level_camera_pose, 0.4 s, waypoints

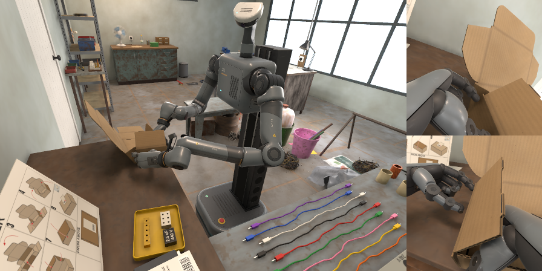R -190 579 835, 28 85 -45, -90 7 -43, 78, tips 18 -21 117, 29 103 125, 6 44 75, -13 40 67. L -243 536 753, -42 43 80, 89 2 45, 34, tips 17 -9 124, 26 -75 125, 6 -44 75, -13 -40 67. Base. Camera 614, 2 49 87, 100 -4 0
R452645459528585455410507457078t500500500i500500500m500500500r500500500 L439634438458543580589502545034t500500500i500500500m500500500r500500500 B500500500

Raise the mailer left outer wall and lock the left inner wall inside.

R451646461529585455410507456074t495504501i500502499m500500501 L438637435459543581589501545032t500501500i500504500 B500500499
